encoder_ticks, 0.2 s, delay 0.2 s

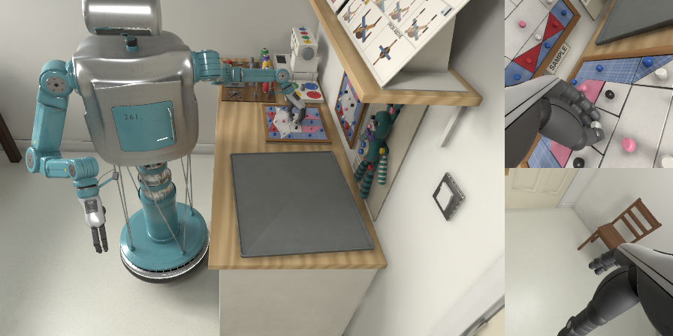R joints 12 26 -26 128 5 -88 36, 422 -185 46, 0 0 -100, 100 0 0, 96, tips 15 -12 123, 21 106 124, 4 106 125. L joints -49 15 84 82 82 -60 -44, -60 687 33, 0 1 -100, -73 -69 -1, 12, tips 15 -32 124, 24 -58 126, 6 -59 126. Torso joints 312. Base. Camera 1211 4 986, -69 26 -67, 30 95 6
2183,2340,1747,3500,2108,1050,2453,96,15,-12,123,21,106,124,4,106,125,1493,2218,2999,2985,2978,1370,1545,12,15,-32,124,24,-58,126,6,-59,126,312,0,0,2048

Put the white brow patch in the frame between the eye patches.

2183,2340,1747,3501,2108,1050,2453,96,15,-12,123,21,106,124,4,106,125,1462,2197,3070,3056,2982,1299,1588,50,15,-13,124,24,-79,126,6,-79,126,312,0,0,2048
